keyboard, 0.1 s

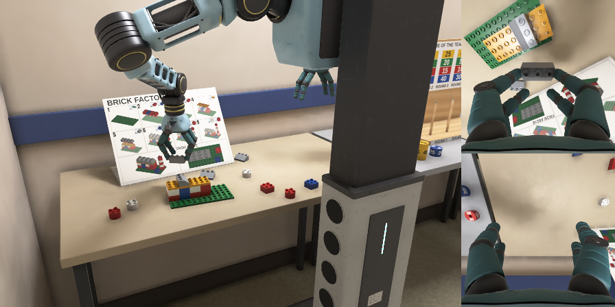R 293 254 1276, 0 100 0, -91 0 -42, 112, tips 19 -66 131, 19 66 131, -19 66 131, -19 -66 131. L -168 390 1055, 0 100 9, -99 -1 13, 44, tips 19 29 131, 19 -31 131, -19 -22 130, -19 23 130. Base. Camera 510, -1 35 94, 100 2 0

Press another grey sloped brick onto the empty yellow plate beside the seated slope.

L> d7 r4 s6 e9 x14
